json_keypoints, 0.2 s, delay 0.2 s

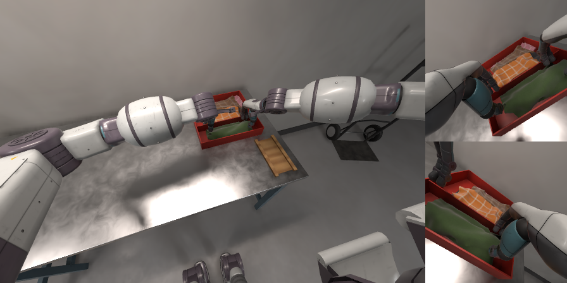R 667 -339 73, 3 0 -100, 99 10 3, 41, tips 21 27 153, 30 89 155, 6 89 155. L 656 -127 111, 0 -7 -100, -100 5 -1, 36, tips 21 -30 153, 30 -86 154, 6 -87 154. Base. Head -14 54. Camera 164 -18 672, 56 -14 -81, -25 -97 0
{"right": {"points": [663.8, -338.9, 192.6, 637.0, -342.1, 71.8, 697.6, -335.9, 73.5], "thumb": [21.1, 27.4, 153.5], "index": [29.9, 88.8, 154.7], "middle": [5.9, 88.7, 154.9]}, "left": {"points": [655.8, -118.5, 231.1, 628.3, -125.9, 111.3, 684.3, -128.7, 111.7], "thumb": [21.5, -29.8, 153.1], "index": [29.8, -85.9, 154.4], "middle": [5.7, -86.6, 154.3]}, "base": [0.0, 0.0, 0.000], "head": [-0.250, 0.951]}

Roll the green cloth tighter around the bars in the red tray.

{"right": {"points": [663.4, -339.1, 180.3, 636.4, -342.1, 59.5, 697.3, -336.0, 61.3], "thumb": [21.2, 27.1, 153.5], "index": [29.9, 88.9, 154.7], "middle": [5.9, 88.8, 154.8]}, "left": {"points": [655.8, -118.7, 231.2, 627.9, -126.1, 111.3, 684.5, -128.9, 111.7], "thumb": [21.6, -30.2, 153.1], "middle": [5.5, -86.0, 154.5]}, "base": [0.0, 0.1, 0.000], "head": [-0.248, 0.951]}
